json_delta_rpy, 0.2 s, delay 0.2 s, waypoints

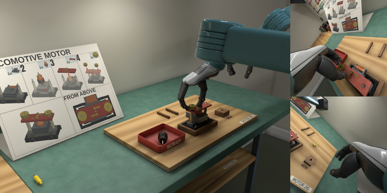R 468 -212 170, 0 0 -100, 99 -15 0, 42, tips 15 18 124, 24 76 126, 7 75 125. L 518 45 113, -1 0 -100, -51 -86 1, 34, tips 15 -22 124, 24 -71 125, 6 -71 125. Base. Camera 114 822 472, 57 -74 -36, -79 -61 1

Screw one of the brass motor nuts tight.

{"right": {"position": {"x": -0.8, "y": 0.2, "z": -0.8}, "rotation": {"roll": 0.1, "pitch": -0.1, "yaw": 0.8}, "thumb": {"thumb_x": -0.1, "thumb_y": 0.1, "thumb_z": 0.0}, "index": {"index_x": 0.0, "index_y": -0.1, "index_z": 0.0}, "middle": {"middle_x": 0.0, "middle_y": -0.1, "middle_z": 0.0}}, "left": {"position": {"x": 0.0, "y": 0.0, "z": -2.0}, "rotation": {"roll": 0.4, "pitch": -0.5, "yaw": 44.1}, "grip": 0.27, "thumb": {"thumb_x": 0.0, "thumb_y": -4.0, "thumb_z": 0.0}, "index": {"index_x": 0.0, "index_y": 4.0, "index_z": 0.0}, "middle": {"middle_x": 0.0, "middle_y": 4.0, "middle_z": 0.0}}, "base": {"forward": -0.1, "left": 0.0, "turn_left": 0.0}}
